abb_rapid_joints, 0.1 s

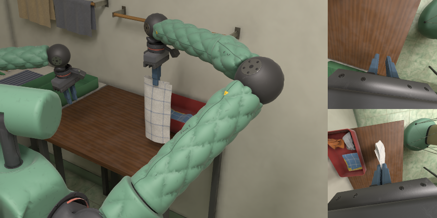R joints 131 26 -106 100 -54 88 -28, 679 10 323, 0 0 -100, -99 -11 0, 2. L joints 139 72 -121 129 102 -87 -36, 585 370 181, 19 0 -98, -98 0 -19, 20. Torso joints 456. Camera -357 -710 903, 73 48 -48, 56 -83 2
T_ROB_R: MoveAbsJ [131.2,25.7,-105.9,99.6,-53.5,88.1,-28.2], vmax, fine, tool0;
T_ROB_R: g_MoveTo 2.3;
T_ROB_L: MoveAbsJ [138.7,72.1,-120.6,128.9,101.5,-87.3,-36.5], vmax, fine, tool0;
T_ROB_L: g_MoveTo 19.8;
Set_torso [456.3];

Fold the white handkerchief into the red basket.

T_ROB_R: MoveAbsJ [129.9,25.5,-104.4,98.2,-54.5,89.5,-35.7], vmax, fine, tool0;
T_ROB_R: g_MoveTo 2.6;
T_ROB_L: MoveAbsJ [139.9,72.0,-122.1,128.6,102.0,-87.2,-37.1], vmax, fine, tool0;
Set_torso [457.1];
